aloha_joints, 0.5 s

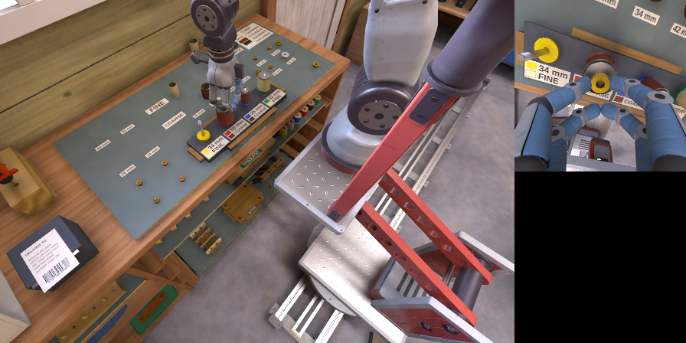R joints -21 14 135 0 31 91, 628 129 937, 0 0 -100, 33 -94 0, 18, tips 18 -16 147, 18 17 146, -18 8 143, -18 -7 143. Torso joints 408. Base. Camera 228 465 1444, 32 -38 -87, -75 -66 1
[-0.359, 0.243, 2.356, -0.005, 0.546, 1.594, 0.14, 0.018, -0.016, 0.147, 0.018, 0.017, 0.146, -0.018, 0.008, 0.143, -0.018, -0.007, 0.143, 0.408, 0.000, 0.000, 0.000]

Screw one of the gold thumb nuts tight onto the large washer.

[-0.397, 0.263, 2.324, 0.002, 0.558, 2.753, 0.02, 0.018, -0.006, 0.142, 0.018, 0.002, 0.140, -0.018, 0.003, 0.141, -0.018, -0.003, 0.141, 0.408, 0.000, 0.000, 0.000]
